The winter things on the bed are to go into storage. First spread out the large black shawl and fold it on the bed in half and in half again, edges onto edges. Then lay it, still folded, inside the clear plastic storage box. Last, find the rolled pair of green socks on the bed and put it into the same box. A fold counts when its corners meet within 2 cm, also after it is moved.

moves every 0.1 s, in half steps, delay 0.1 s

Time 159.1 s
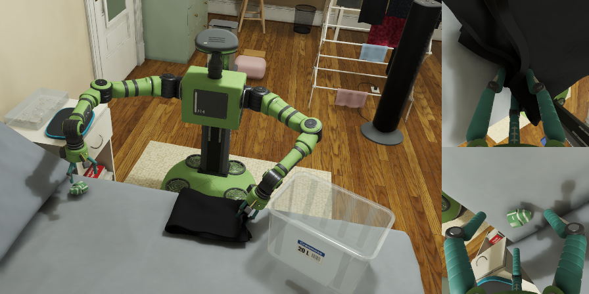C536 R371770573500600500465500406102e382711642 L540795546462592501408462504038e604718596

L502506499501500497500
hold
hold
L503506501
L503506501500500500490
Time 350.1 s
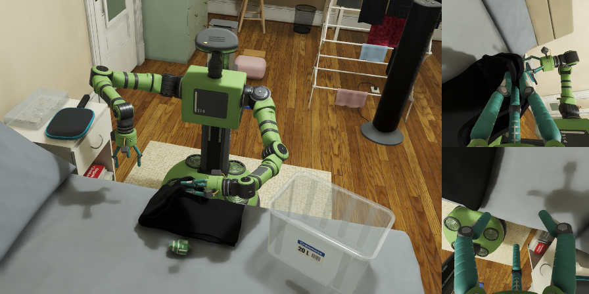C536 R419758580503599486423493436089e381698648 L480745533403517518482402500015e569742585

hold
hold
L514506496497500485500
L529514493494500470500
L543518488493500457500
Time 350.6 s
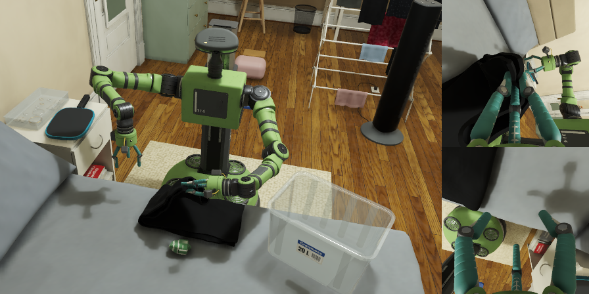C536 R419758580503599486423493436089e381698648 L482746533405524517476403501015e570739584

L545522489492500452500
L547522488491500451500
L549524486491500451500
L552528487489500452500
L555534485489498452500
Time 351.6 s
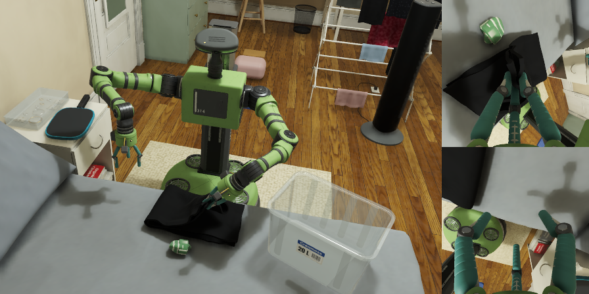C536 R419758580503599486423493436089e381698648 L505762527441581504420441514015e577724582

L575586483484494458500
L571592484487496463500
L565590485490498468500
L553580489493498476500
L542566491495498482500
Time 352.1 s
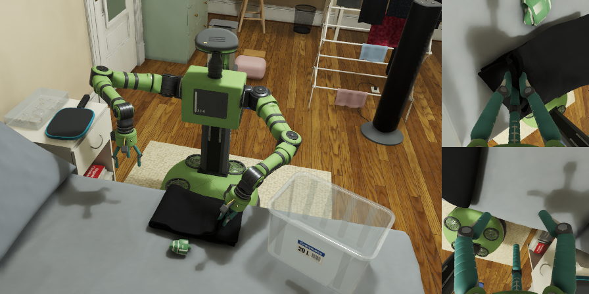C536 R419758580503599486423493436089e381698648 L520781523464593495408465516014e580727584

L530548494
L521532495499500491500
L512518499
L504508499
hold
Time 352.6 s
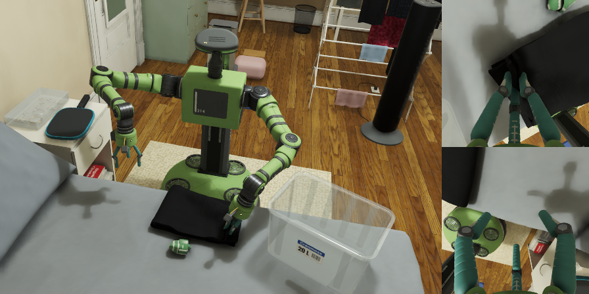C536 R419758580503599486423493436089e381698648 L524788523469595494406470516014e580730584

hold
L509504499499500496500
L516510499501500494500
L525514498502500492500e504492502
L525514498503500493510
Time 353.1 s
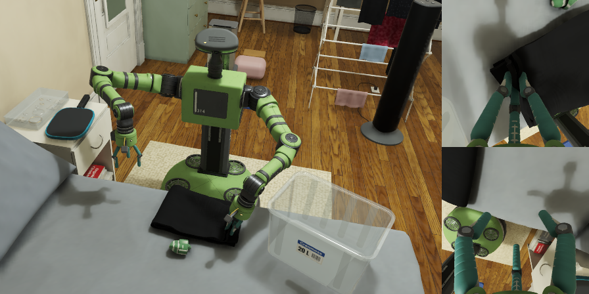C536 R419758580503599486423493436089e381698648 L526789522471596494405472516014e581730584

L519508497502500492508
L513504498502500489527
L506502498503500486500
L506500498502500484540
L508498497502500484525
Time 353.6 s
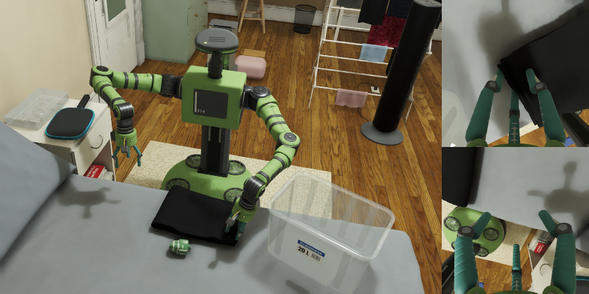C536 R419758580503599486423493436089e381698648 L529791522479598496403480515060e578728583

L511496498503500486530
L513498498504500485500
L512494497504500485509
L500470493503500483500
L489446488504500481495
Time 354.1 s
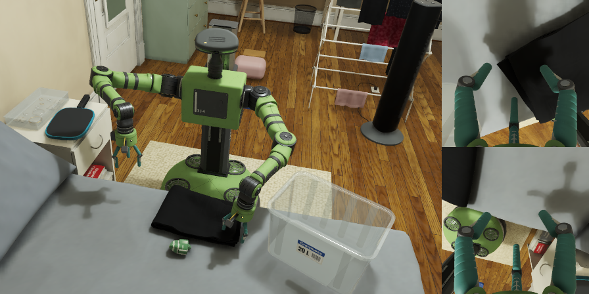C536 R419758580503599486423493436089e381698648 L531789521490599498402490515087e574726582

L479442487504500481500
L479454490503500483500
L486476493
hold
hold
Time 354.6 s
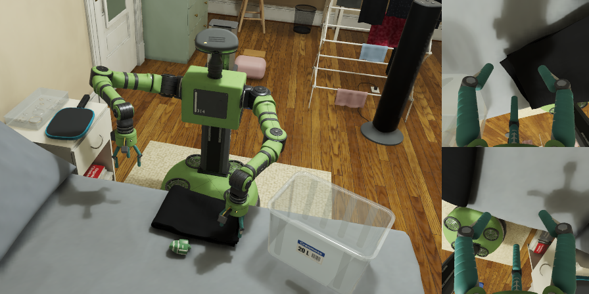C536 R419758580503599486423493436089e381698648 L528780519500600500401500515085e564721579

L500500500
hold
L500500500500498500503
L502502499500486500500
L502504496500470500500
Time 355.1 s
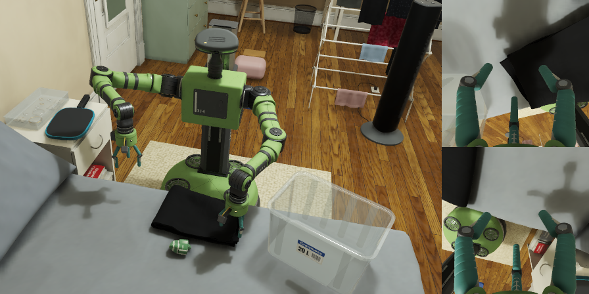C536 R419758580503599486423493436089e381698648 L528780519500600500401500513088e564721579

L504506495498460501500
L504506495498456501500
L506504494498456501500
L506504494498456501504
L506506494498456501500
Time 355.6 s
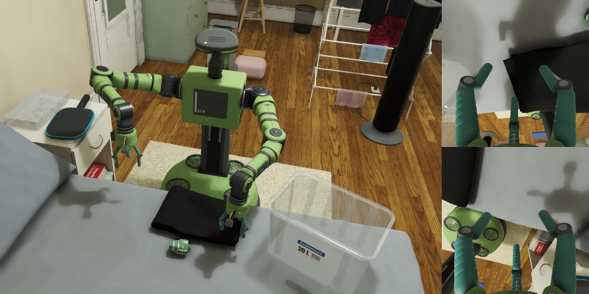C536 R419758580503599486423493436089e381698648 L529781518499600499402499482090e564722579

L504506495498456501504
L507506496500456500500e497496499
L504504495500456500500
L504504495498456501500
L504504495498456501503
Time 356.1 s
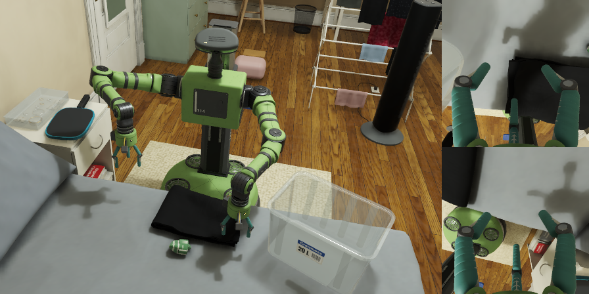C536 R419758580503599486423493436089e381698648 L530782517500600498413499451094e563721579

L506506494498456501500
L506506494498456501500
L504506495498456501500
L504504495498456501503
L505504497498456501500
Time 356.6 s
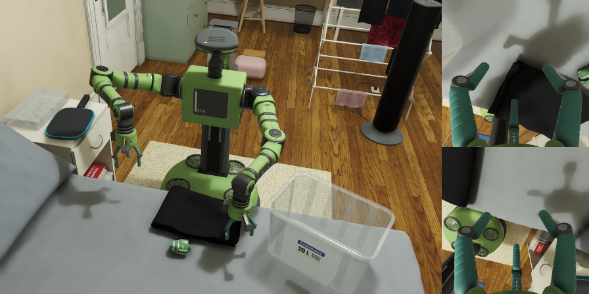C536 R419758580503599486423493436089e381698648 L531784516500600497433497425100e564722579

L504504495498458501500
L503504498500470500500
hold
hold
hold
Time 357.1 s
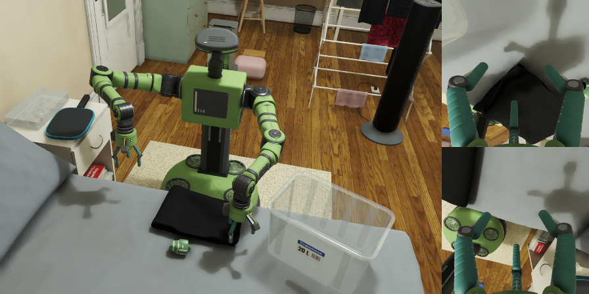C536 R419758580503599486423493436089e381698648 L531784515500600496450497414100e563723579

L498492511501518502495
L495486521502534503491
L494480531502546503500
L493478533502548503493e542484508
L493478533502548503500e535486505
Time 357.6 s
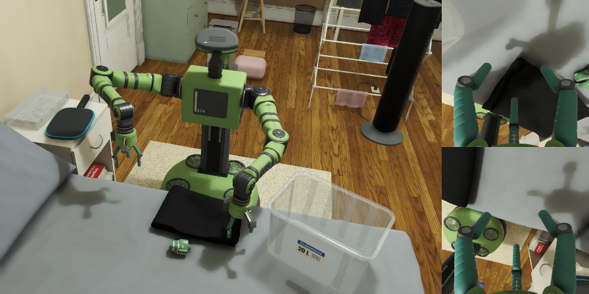C536 R419758580503599486423493436089e381698648 L531782519498600497432497427086e569722580

L493480533502550503495e534490508
L493482533502550503500e528494505
L496486534502548503500
L499488534501548504500
L502494535500548507497
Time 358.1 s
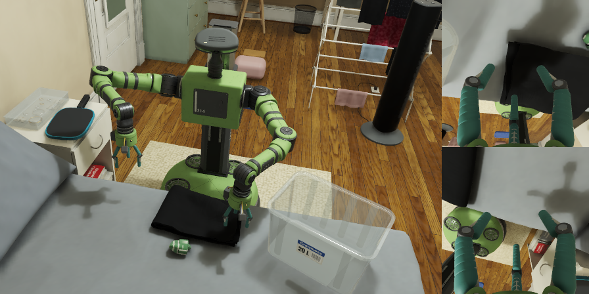C536 R419758580503599486423493436089e381698648 L530778526495600500410495456081e576720582

L505502535498548508500
L507506536498548511500
L508510538496546512500
L510510537496546512497
L508510533496544512500
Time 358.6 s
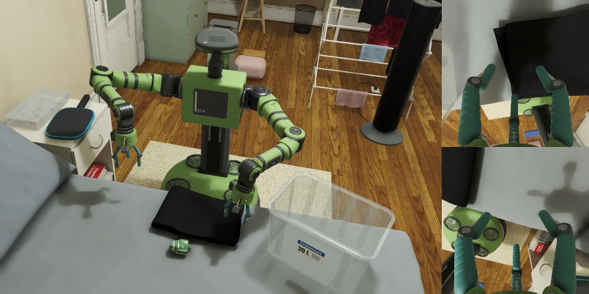C536 R419758580503599486423493436089e381698648 L531779534487599500401487490075e586722586

L508510530497542509500
L508508526498534508500
L505508521499526506500
L503516512
L501526504e505502504
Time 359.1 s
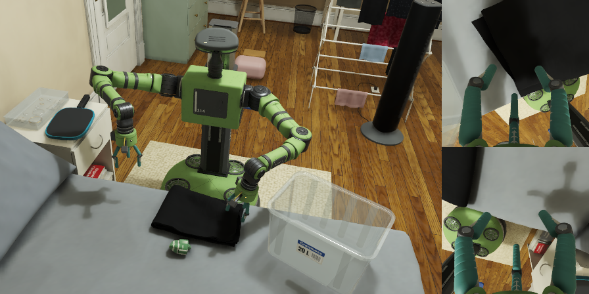C536 R419758580503599486423493436089e381698648 L532781539482598502403482514075e591724589

L500534500500502500500e501504502
L500536500e497510499
L500536500
L500536500
L500536500
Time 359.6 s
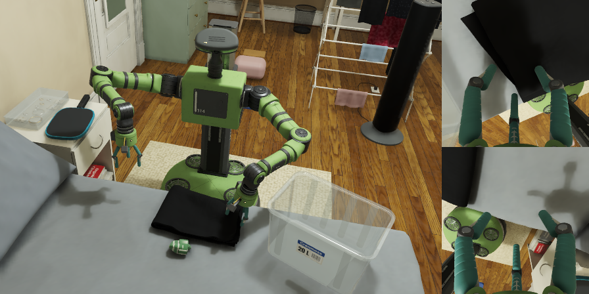C536 R419758580503599486423493436089e381698648 L533788539482598502403482515075e591727589

L500534500
L500524500
hold
L500504500
hold
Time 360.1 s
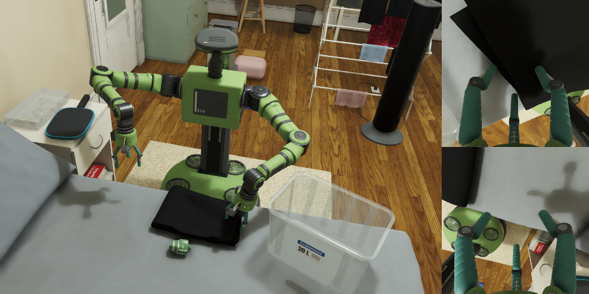C536 R419758580503599486423493436089e381698648 L532792540482598502403482515075e591729589

hold
hold
L497498499501500502490
L493498500501500504490
L488496501500500507490
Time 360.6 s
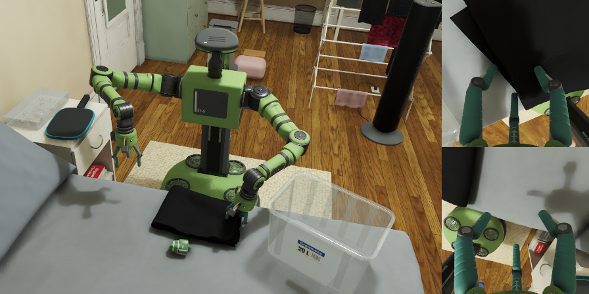C536 R419758580503599486423493436089e381698648 L532792540481598503403481515065e591729589

L487498502501500509490
L487496502501500509490
L488498501501500509490
L491498501
hold
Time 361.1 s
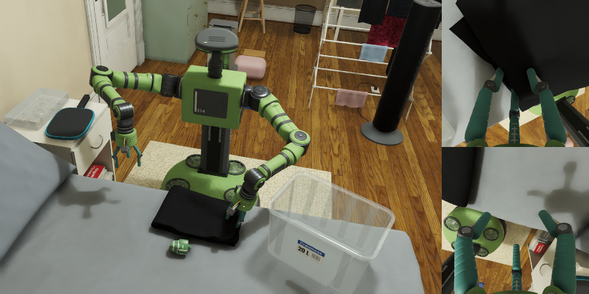C536 R419758580503599486423493436089e381698648 L530792540475597503404475515046e591730589

L498500501501500502500
hold
hold
L494500502500500500490
L489498502500500500490
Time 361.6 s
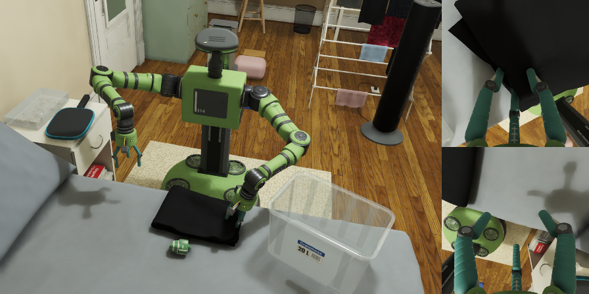C536 R419758580503599486423493436089e381698648 L529791540474597504405474514046e591730589

L485496503500500500490
L484496501500500500490
L487496502500500500490
L488498501500500500490
L494500502500500500490
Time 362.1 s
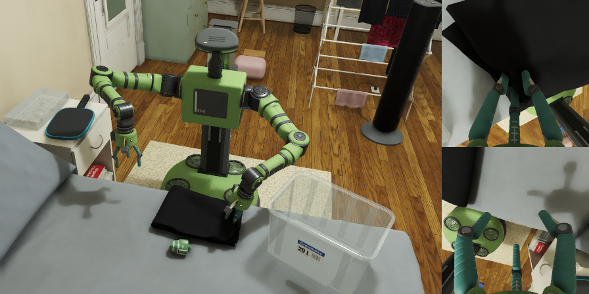C536 R419758580503599486423493436089e381698648 L526791540474596504405474514019e590730589

L497500499500500500490
L500502500500500500493
L500502500500500500493
L500500500500500500493
L500500500500500500493
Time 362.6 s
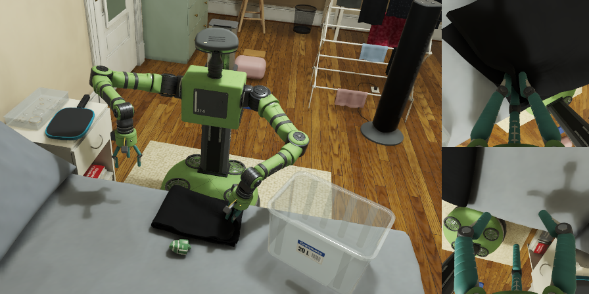C536 R419758580503599486423493436089e381698648 L526791540474596504405474515014e589730588

L502500499500500500493
L502500499500500500493
L502502499500500500493
hold
hold
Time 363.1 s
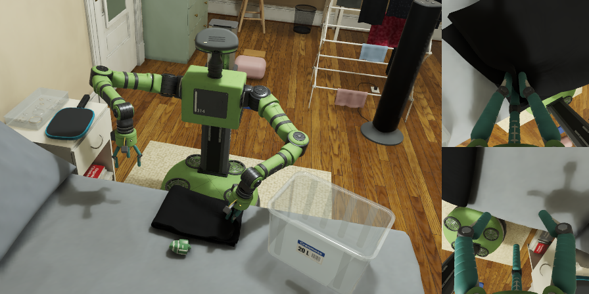C536 R419758580503599486423493436089e381698648 L526791540474597504405474515013e589730588

hold
L501500502
hold
hold
hold
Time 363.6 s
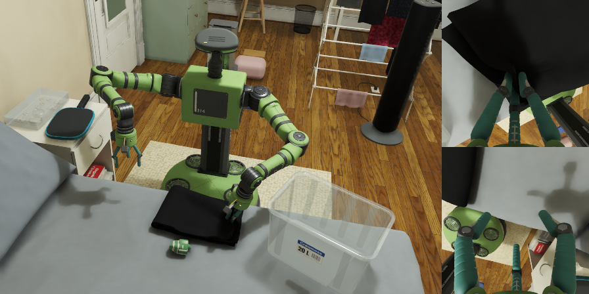C536 R419758580503599486423493436089e381698648 L526791540474597504405474515013e590730588

L504488499
L507476500
L512472497
L515478497
L518490498
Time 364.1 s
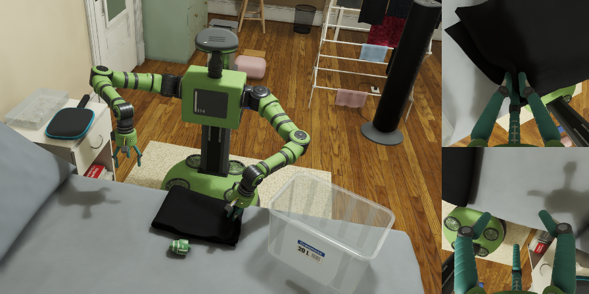C536 R419758580503599486423493436089e381698648 L528787540474597504405474515013e591728589

L519500497
L518506498
L515508497500500500510
L511506498501500497509
L511504498498498494530
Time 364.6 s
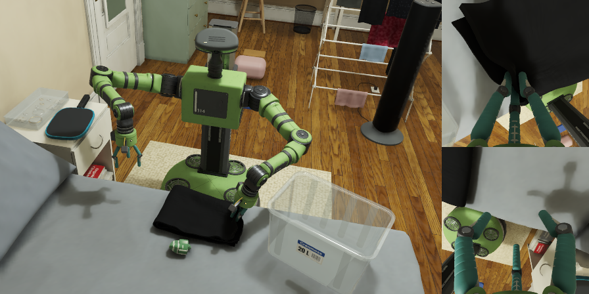C536 R419758580503599486423493436089e381698648 L531787540474597504405474515022e592728590

L509502499499500491500
L509502499499500491540
L511500498498500489531
L514500496498500489534
L515500497498500489500
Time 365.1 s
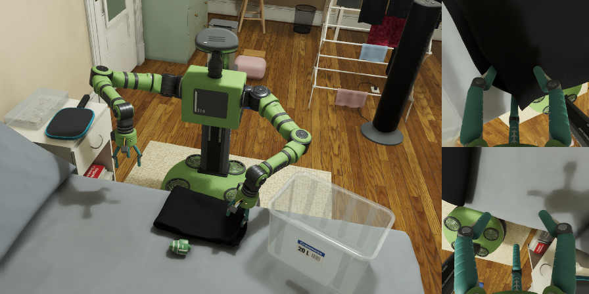C536 R419758580503599486423493436089e381698648 L533788539481598502403481515080e592727589

L514496496498500487516
L503474483499500484500e477472484
L492450467498500479503e455460472
L478442445497500481500
L470454434497500481500
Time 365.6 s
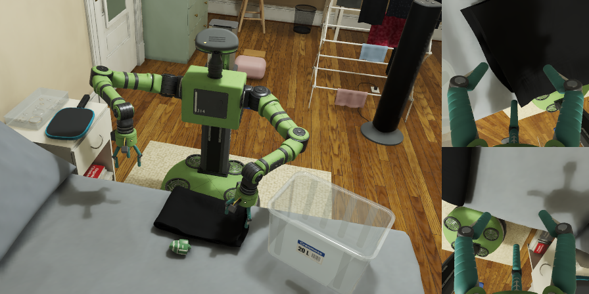C536 R419758580503599486423493436089e381698648 L534782534493600501401493515099e585722585

L469474436497500485500
L475486449
L486492468498500494500
hold
hold
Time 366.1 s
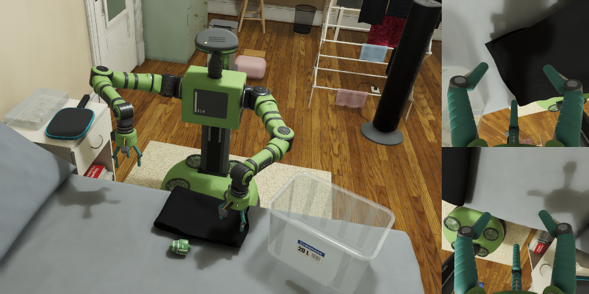C536 R419758580503599486423493436089e381698648 L529778525500600500401500515099e571720580

hold
hold
L506508484498488501500
L510514469497476502500
L513520455497466502500
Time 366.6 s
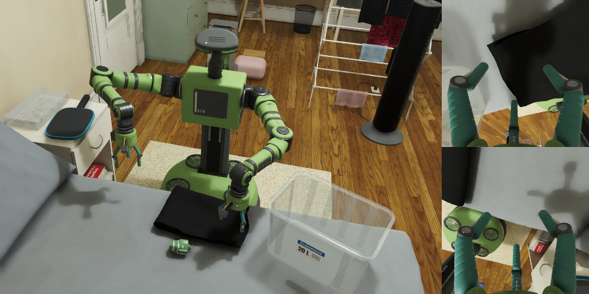C536 R419758580503599486423493436089e381698648 L530779522500600499400500510099e570720580

L514520452497464502500
L513518451496464501500
L513518455496468501500
L509512467496478501500
hold
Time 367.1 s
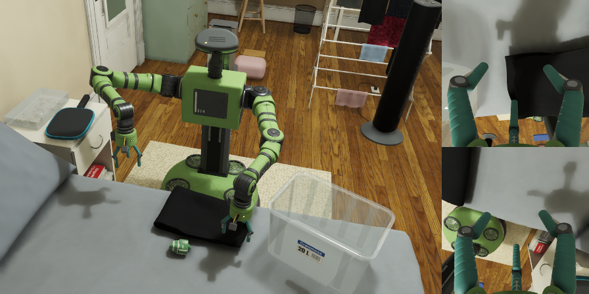C536 R419758580503599486423493436089e381698648 L532783513499600497401499485099e560722579

hold
L500500500
hold
L502502503500500500493
L510506522501510504500
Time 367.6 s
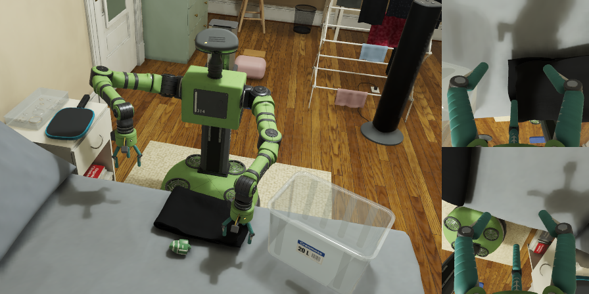C536 R419758580503599486423493436089e381698648 L532783512499600496401499484097e560722579

L519508543499520510500
L530512562498530516492
L535512573498536518500e634512542
L534518579498536518495e619514545
L529524572498532516500e598512545
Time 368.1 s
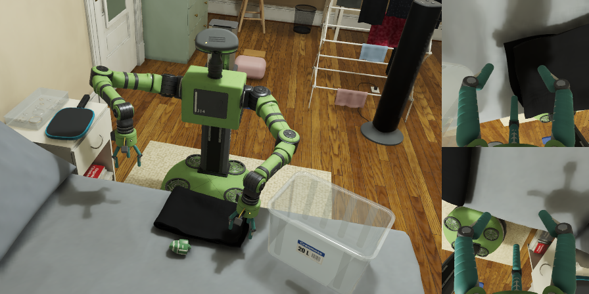C536 R419758580503599486423493436089e381698648 L538785524489599495401489504080e584725585

L522534558499524513500
L515540536
L507542522
L502536511501502502500
L498524508501500502487
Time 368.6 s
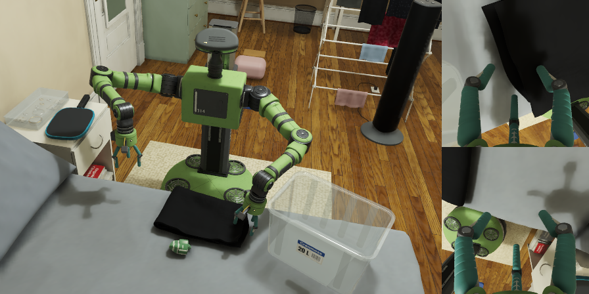C536 R419758580503599486423493436089e381698648 L541793532483598496402484515080e593728590

L493510504502500503500
L488500503502500506476
L485498503501500509500
L485498503502500511490
L482498502502500511490
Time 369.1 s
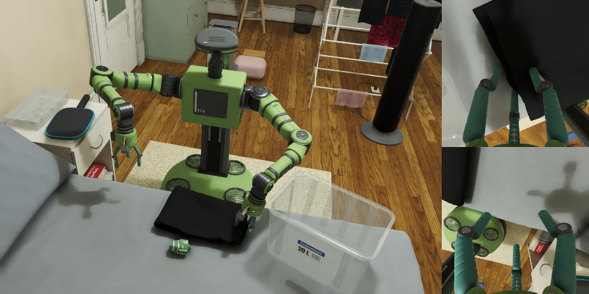C536 R419758580503599486423493436089e381698648 L539794533478597497403478514048e593729590

L484496501502500511490
L482496502502500506490
L482496502499500503490
L482498502500500500490
L485498503500500500490
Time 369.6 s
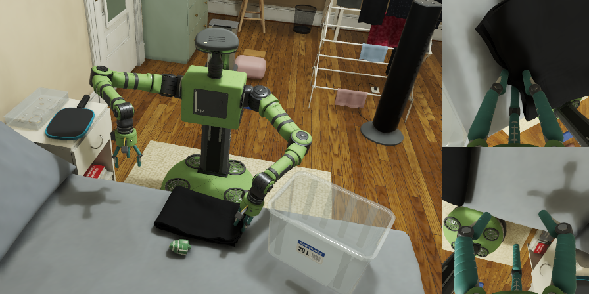C536 R419758580503599486423493436089e381698648 L536793534474596498404474514027e593730590

hold
hold
L497500499
L497500499500500500490
L499500498500500500490
